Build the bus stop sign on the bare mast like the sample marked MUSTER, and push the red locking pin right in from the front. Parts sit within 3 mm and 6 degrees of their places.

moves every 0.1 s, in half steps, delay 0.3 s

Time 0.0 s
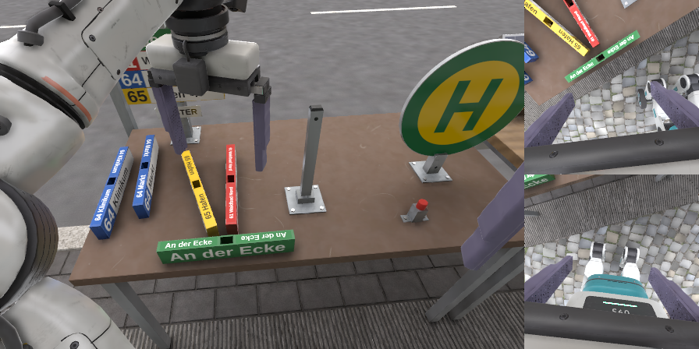C544 R566564282500600500595500469128e619517232 L482575338500600500595500469128e457535273

hold
B504500502
B513500508
B526500515
B539501522
B549501528
L498502502 B556502532
B560502535
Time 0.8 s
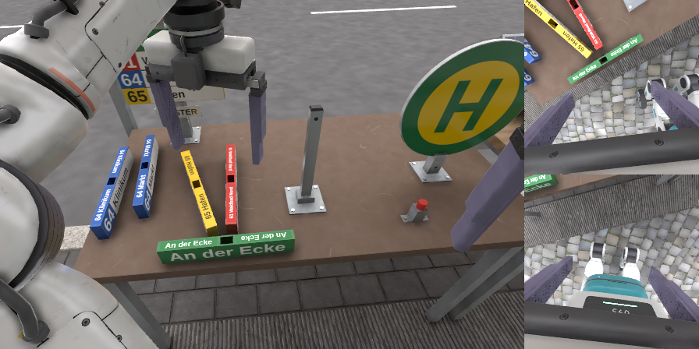C544 R566564289500600500596500472128e620517239 L480575343500600500596500472128e457535276

B561502536
B559502535
B555502532
B548501528
B538501522
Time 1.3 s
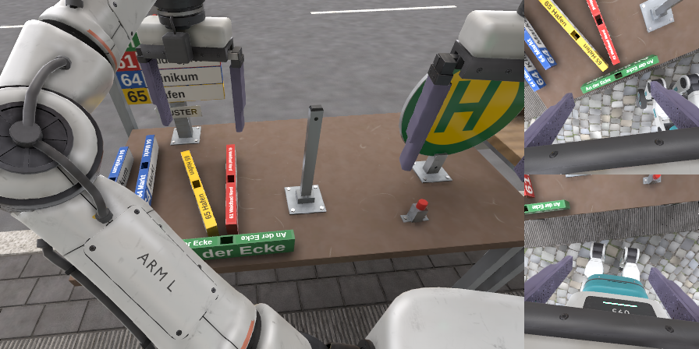C544 R563564322500600500599500485128e623517277 L471575363500600500599500485128e457535293

B526501516
L502498498 B514500508
hold
L502498498
hold
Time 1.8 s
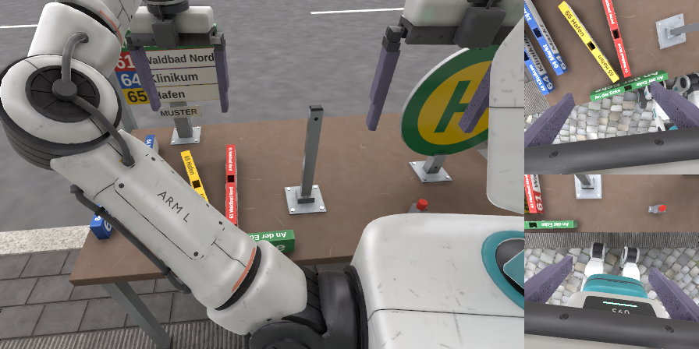C544 R558564343500600500600500494128e622518307 L463575377500600500600500494128e455535307

hold
hold
hold
hold
R515512513504500500500 L498518502504496500460
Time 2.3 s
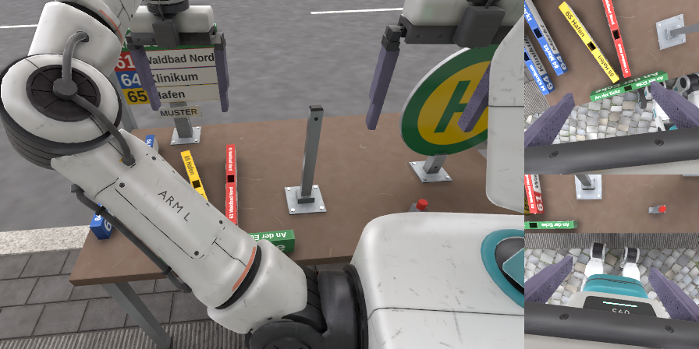C544 R559564343500600500600500494128e622517308 L463575376500600500600500494128e455535307

R531524525506498500500 L492538506508492500460
R546532538508498500500 L484552507512488501460
R558538548512498501500 L480564507514486499500
R566544553514496501500e564506499 L476574509516484499500
R570548555514494501500 L474578511518482501460
R572550557514494501500e575524519 L474580511518480503463
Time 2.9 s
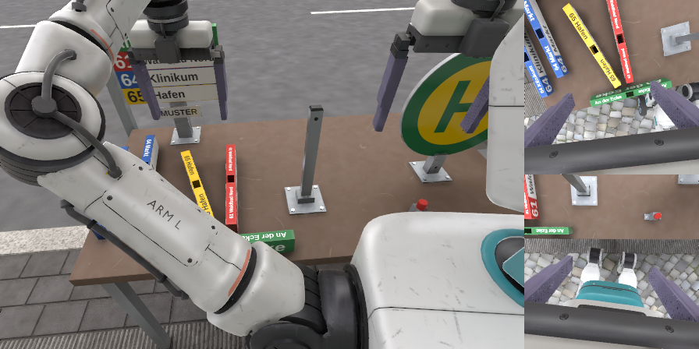C544 R565569348500600504600500495128e629518309 L461582378499600505600501500128e450539304

R570552557514494501500 L478580511518480503500
R568554557514494501500 L483582513518482503500
R566554555514492501500 L489584514518482503500
R564556553514492503500 L495586512516482505500
R560556551514492503500 L499588512516484505500
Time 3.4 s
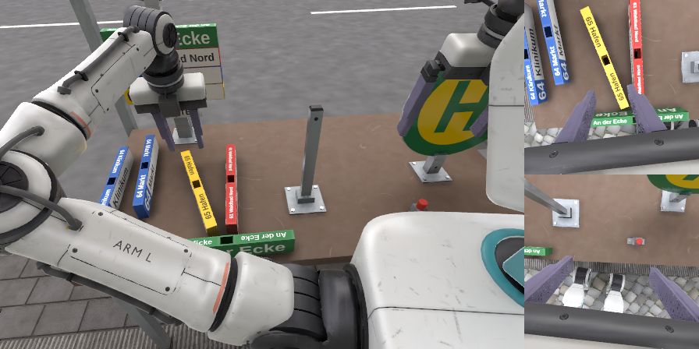C544 R582581362498599516600502499128e649523312 L455602380497598520599500515053e438554295

R552550544514492501500e546526496 L503588512514486505500
R543542536512492501500e538522496 L506586508510488504500
R533532527510492500500e530520497 L504578506508490504500
R525524521506494500500 L502566504506494502500e496536502
R511512512504498500500 L500554502504496500500e498512498
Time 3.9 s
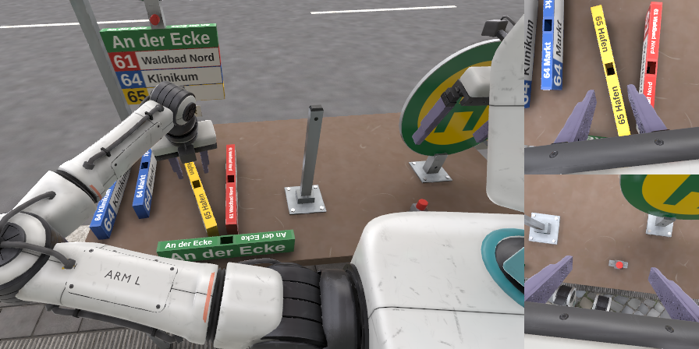C544 R601598378494595529600503508128e665531313 L454628384488593535595500533053e431573292

L500538502
L498520500
hold
hold
hold
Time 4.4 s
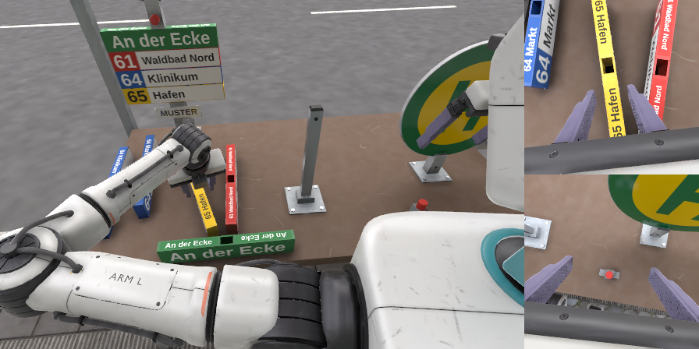C544 R606603383492594534599504513128e670535313 L454644385484591539592500538053e430580292

L500518500500498502500e502486504
L500538500e504482510
R502500500 L500550500500498500500e502498510
L500552500
L500550500
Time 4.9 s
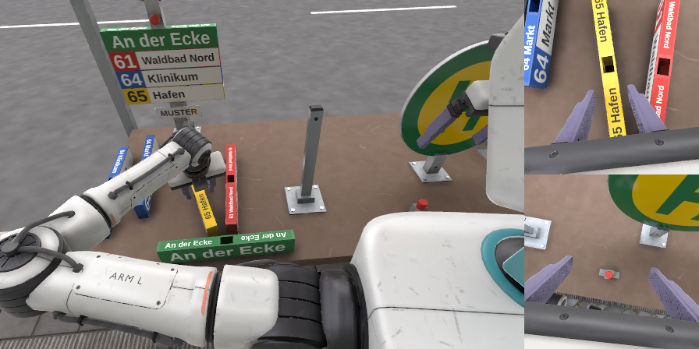C544 R606603382492594535599503513128e670535313 L454648385484591539592500539053e430579293

L500542502
L500532500
L502520500
L502510502
hold
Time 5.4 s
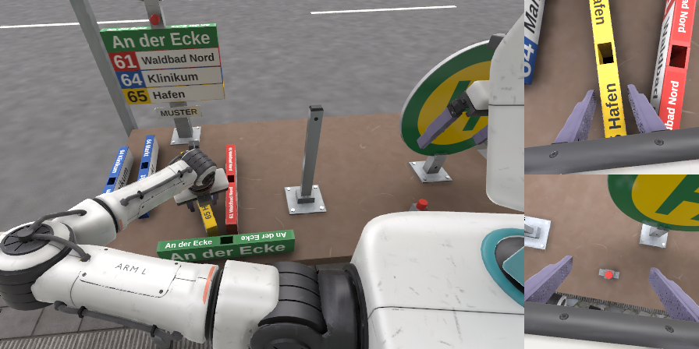C544 R606603382492594535599503513128e670535313 L454660385483591539592500540053e430580296

L500500500
L500500500500500500460
L500500500500500500460
L500500500500500500460
hold
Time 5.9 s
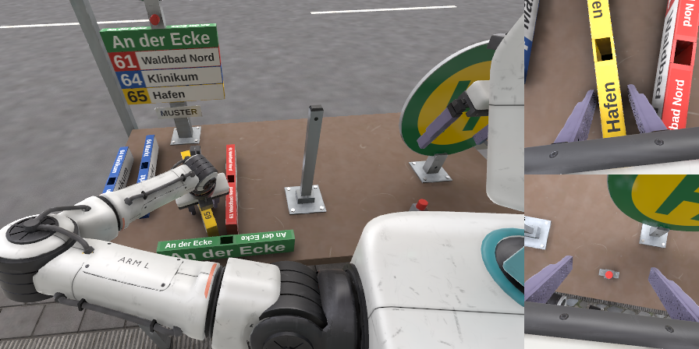C544 R606603382492594534599503513128e670535313 L454664385483591539592500540053e431579297

hold
L500500500500500500465
hold
hold
hold
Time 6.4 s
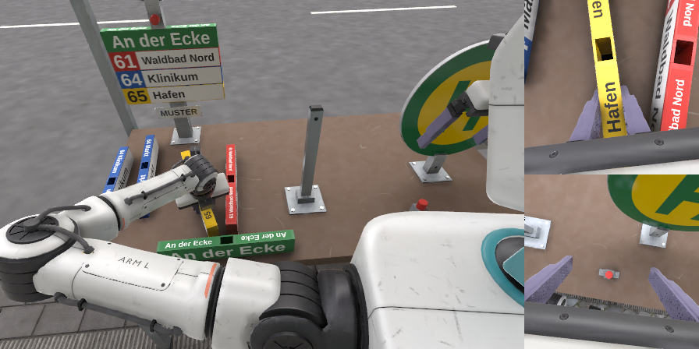C544 R606603382492594534599503513128e670535313 L454664385483591539592500540029e431579297

hold
L500480500
L502460500500502500500
L506438504500508502500e499486486
L510426504500514502500e503464488
L516418507502522502500e505464486
L524420509502528500500e505470488
L526424511502530500500
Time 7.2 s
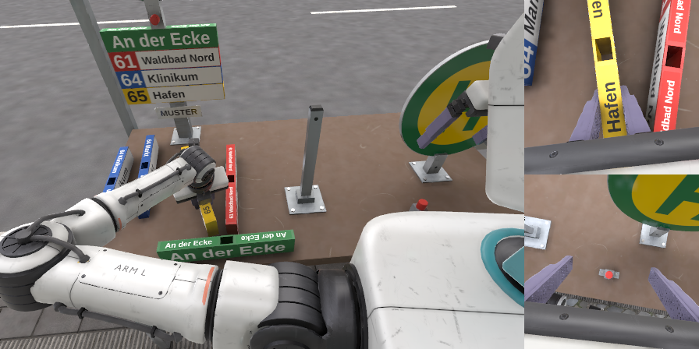C544 R606603382492594534599503513128e670535313 L455656385485591538593500537029e430578295

L528430511502532500500
L530436511502534500500
L530438511502534500500
L532440509502534500500
L532442509502534500500
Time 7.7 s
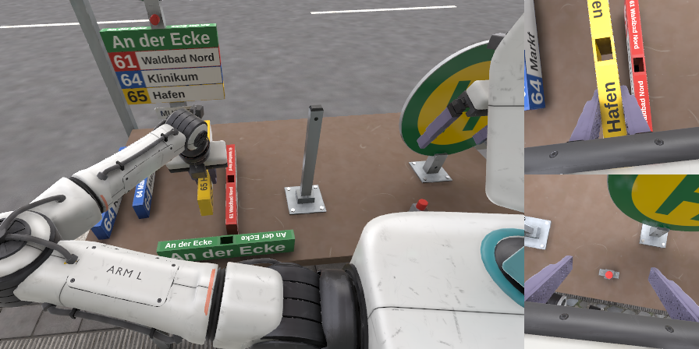C544 R606603383492594534599503513128e670535313 L461635387495591541599500511029e431571292

L532444509502534500500
L534446507502532500500
L534448507502532500500
L534448507502534500500
L534448505502534500500
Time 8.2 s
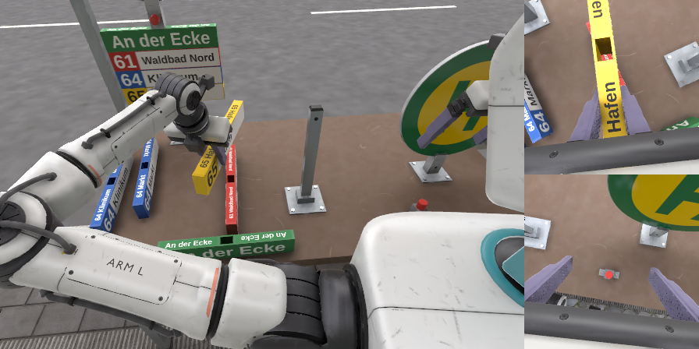C544 R606603383492594534599503513128e670535313 L470619390510591540597500477029e434563294

L536448506502534500500
L536448506502534500500
L536450506502534498500
L538452504502534498500
L538452504502534500500
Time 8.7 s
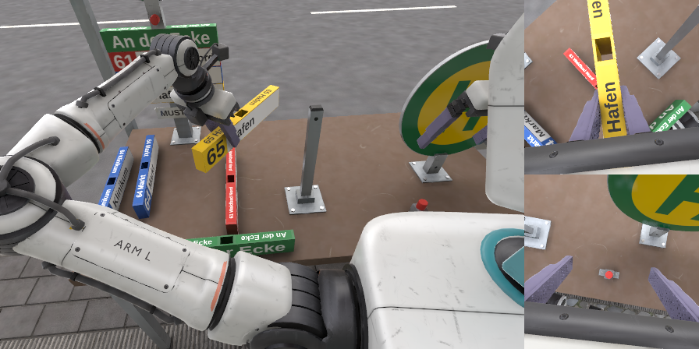C544 R606603383492594535599503513128e670535313 L479605391522591535584500446029e438555298

L540452504502534500500
L540452504500534498500
L540454502500532498500
L542456502502532498500
L544456502502534500500
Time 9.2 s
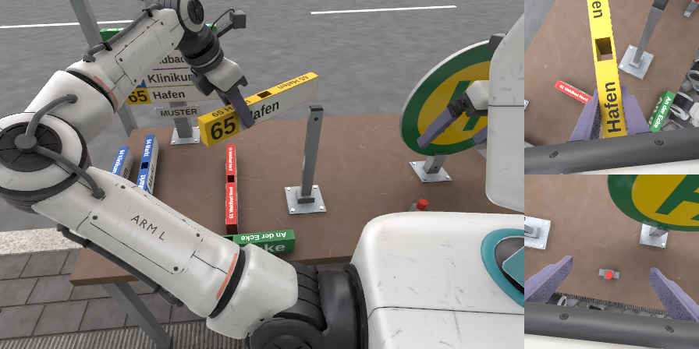C544 R606603383492594535599503513128e670535313 L489593392532591527564501423029e444547306

L546458502502534500500
L550464502502532498500e528496541
L550472500500530498500e524506545
L544486502500526498500e522510541
L540498502500520498500e517512533
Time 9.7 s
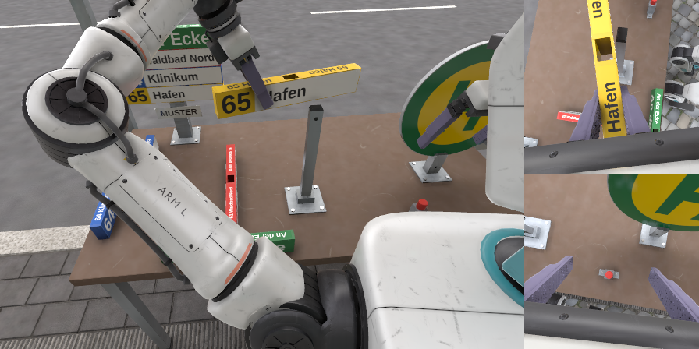C544 R606603383492594535599503513128e670535313 L502580393539591513532500405029e454541316

L532510501500512498500
L522518503502506498500
L510512500
L502504498
hold
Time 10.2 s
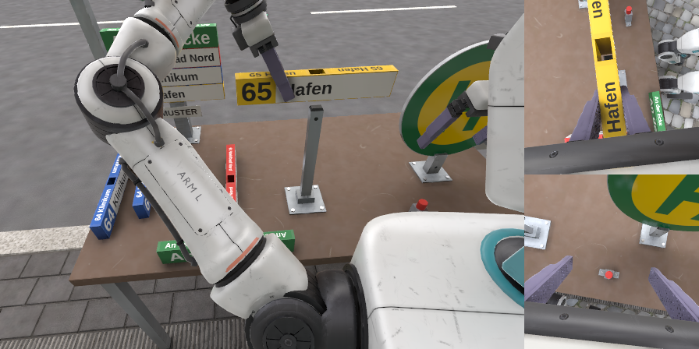C544 R606603383492594534599503513128e670535313 L514577393541591504510500400029e459543325

hold
L500510502498500498500
L500522502498500496500
L500526500
L500524498
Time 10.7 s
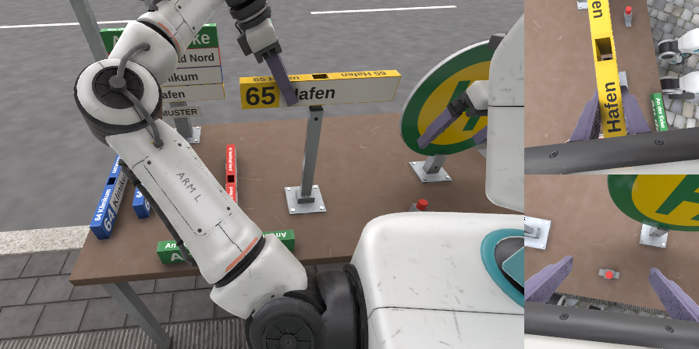C544 R606603383492594534599503513128e670535312 L515579393542591504509501400029e459543325

L500532498
L500550500
L500570500
L498586500
L498596500
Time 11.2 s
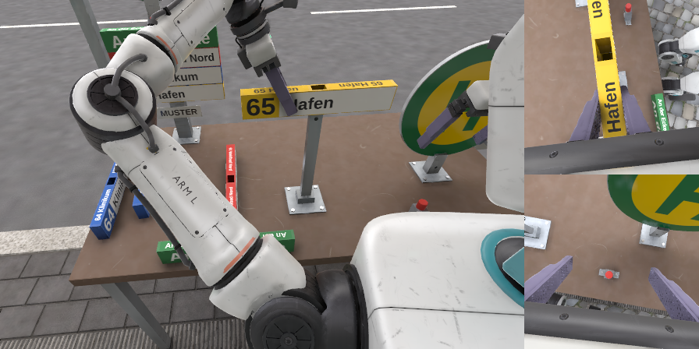C544 R606603382492594534599503513128e670535312 L515587393543590504509500400029e456546325

L498602500
L498604500
L498606500
L498606500
L498604500
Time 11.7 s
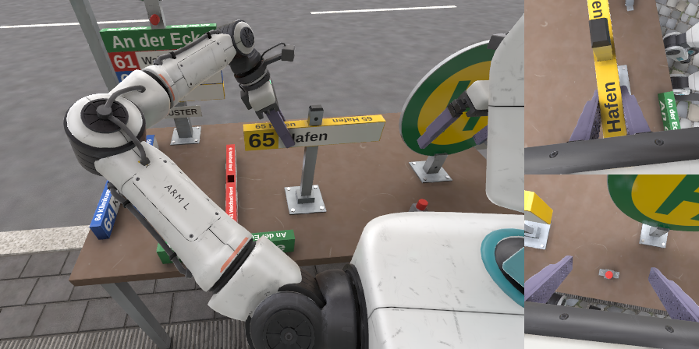C544 R606603382492594534599503513128e670535312 L515612393543590504509500400029e450555325

L498598500500500500500e503516514
L500590500e511506518
L498574500e513504519
L498560500
L498542500
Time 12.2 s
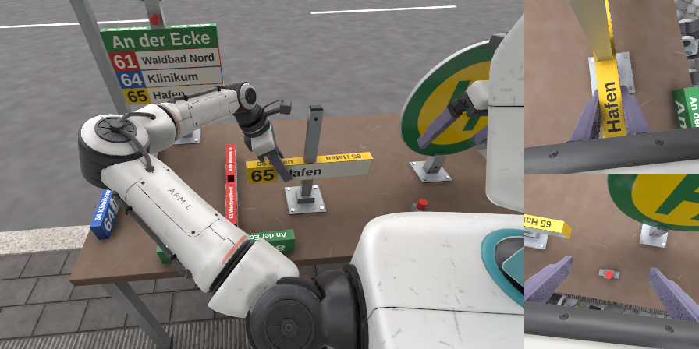C544 R606603383492594534599503513128e670535312 L515641393543590503509499400029e449563328

L498528500500500500525
L498512500
hold
hold
hold
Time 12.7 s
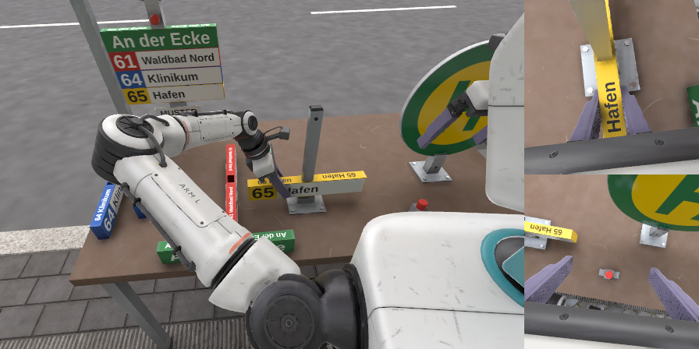C544 R606603383492594534599503513128e670535313 L515656393543590503509499400029e451565332

hold
hold
hold
L494480500
L482458499
L466444499500494500500
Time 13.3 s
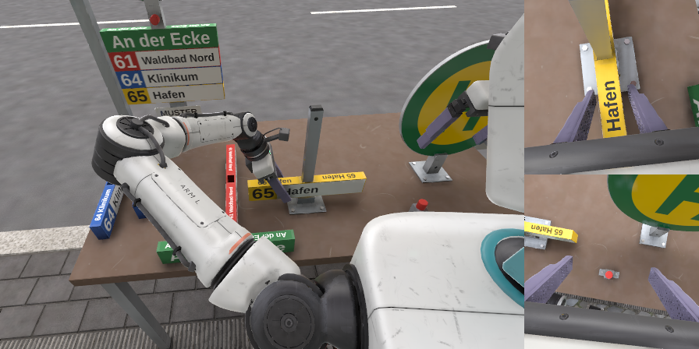C544 R606603382492594534599503513128e670535313 L515657393543590503509499400054e450566332

L450440500500488500500
L432448499500482500500
L420458499500476498500
L416470498500474498500
L414478500500472498500
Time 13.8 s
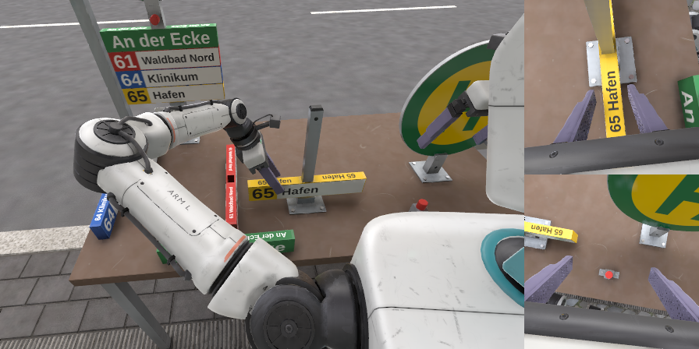C544 R606603383492594534599503513128e670535313 L508645393543590506514500401054e446563325

L414486500500470498500
L414490500500470498500
L416494500500470498500
L416498500500470498500
L416500500502470500500
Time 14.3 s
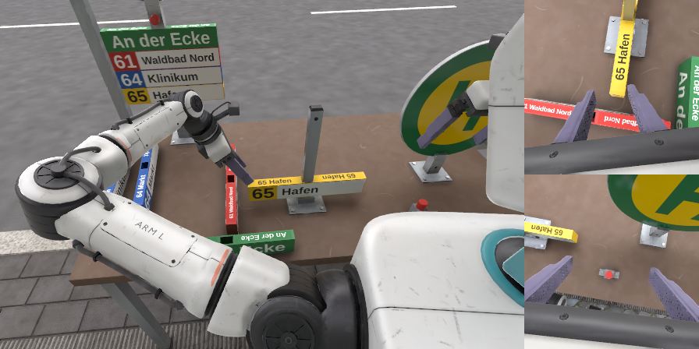C544 R606603382492594534599503513128e670535313 L485637393542589517539500408054e436568309

L416500498502470500500
L416502498502468498500
L418504501502468498500
L418506501502470498500
L416506498502470498500
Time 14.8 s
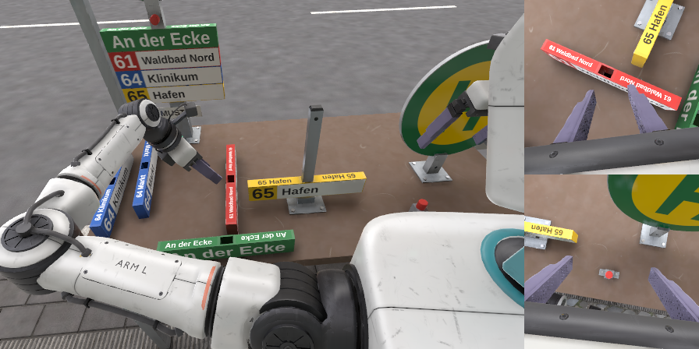C544 R606603382492594534599503513128e670535313 L463636393538588529561500421054e431579297

L416508498502468500500
L418508499502468500500
L418510499504468500500
L416510498504468500500
L416510498504468498500e500512490
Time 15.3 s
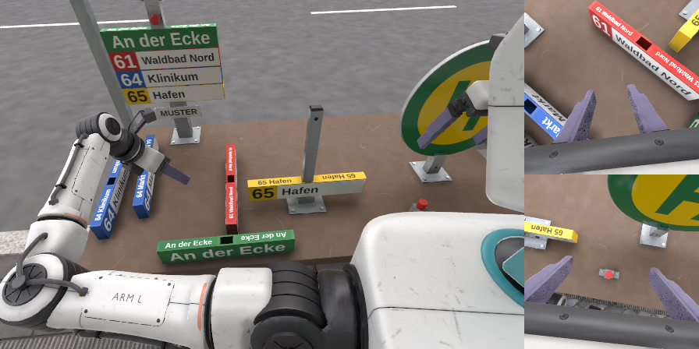C544 R606603382492594534599503513128e670535312 L438638392528586542584499446054e429593291

L418510499504468498500
L418514497504470500500
L416512496506470500500
L418512497506468500500
L420512495506468502500
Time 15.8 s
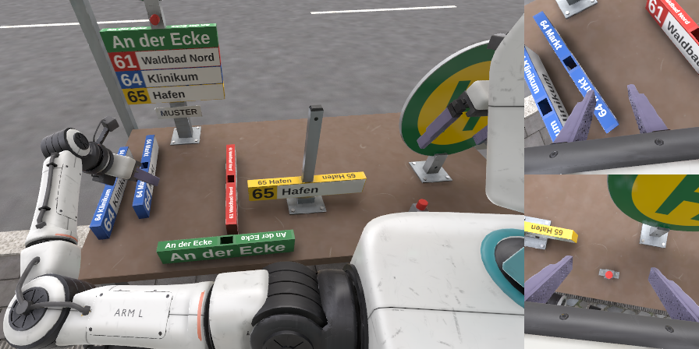C544 R606603382492594534599503513128e670535312 L415641392515584552596499473054e430599288

L428510495506474502500
L438508495504478500500
L450506496504482500500
L462502498504486502500
L478502499
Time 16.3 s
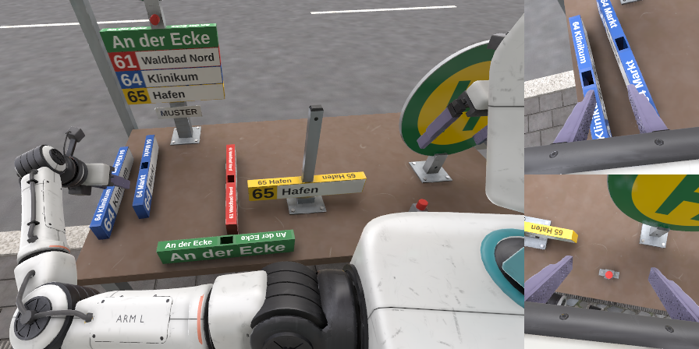C544 R606603382492594535599503513128e670535312 L393644390500581559600500501054e430602287

hold
hold
hold
hold
L500518500500498500500
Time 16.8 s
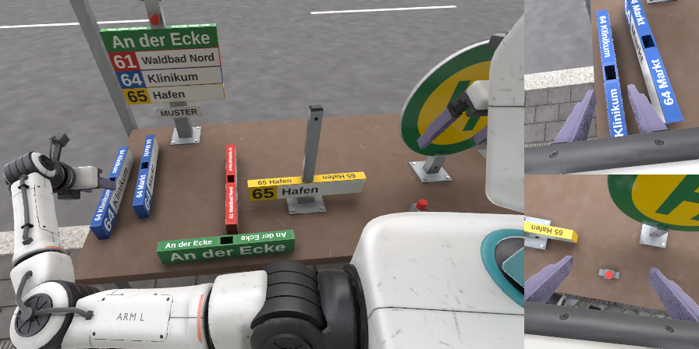C544 R606603382492594535599503513128e670535312 L384645390493580560599500511054e430602287

L502538500e502506490
L502550500500498500500
L500554500
L500550500
L500542500
L500532500
